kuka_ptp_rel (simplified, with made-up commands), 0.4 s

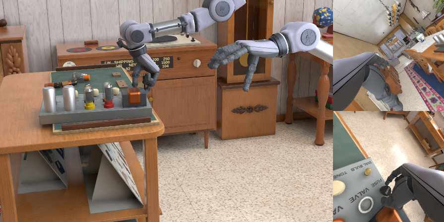R joints 52 -4 30 -4 -100 163, 603 -250 82, 30 17 -94, -89 -30 -34, 19, tips 15 23 124, 23 70 125, 5 43 71, -11 40 63, -27 37 57. L joints -17 3 135 0 -45 0, 455 281 250, 59 4 -80, -80 5 -59, 96, tips 15 12 123, 26 -105 124, 5 -106 125, -16 -106 122, -40 -102 103. Torso joints 609. Base. Camera 902 1503 573, -21 -93 -31, -97 23 -2

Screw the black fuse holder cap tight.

R: PTP_REL {A1 -4.41, A2 -1.12, A3 6.43, A4 -10.19, A5 1.51, A6 -32.71}
R: GRIP(19.5)
R: SET_middle({middle_x 0.0, middle_y 0.5, middle_z 0.9})
R: SET_ring({ring_x 0.1, ring_y 0.1, ring_z 1.1})
R: SET_little({little_x 0.2, little_y 0.1, little_z 1.0})
